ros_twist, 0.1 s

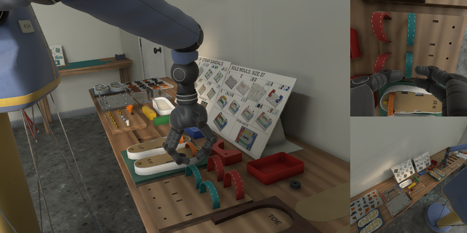R 653 -329 65, 0 0 -100, -96 -28 0, 24, tips 0 -24 159, 15 23 160, -15 23 160. Base. Camera 589 -1138 474, 3 95 -32, 99 -6 -9

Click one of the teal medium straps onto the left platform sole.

twist: {linear: {x: -0.010, y: -0.005, z: -0.057}, angular: {x: 0.00, y: 0.00, z: 0.00}}
gripper: {position: 0.024}
thumb: {thumb_x: 0.000, thumb_y: 0.000, thumb_z: 0.000}
index: {index_x: 0.000, index_y: 0.000, index_z: 0.000}
middle: {middle_x: 0.000, middle_y: 0.000, middle_z: 0.000}
cmd_vel: {linear: {x: 0.000, y: 0.000}, angular: {z: 0.00}}
